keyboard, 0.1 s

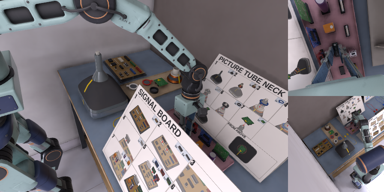R 205 592 483, 8 99 -12, -84 0 -54, 19. Base. Camera 624, 4 64 76, 100 -6 0

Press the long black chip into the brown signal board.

> x12
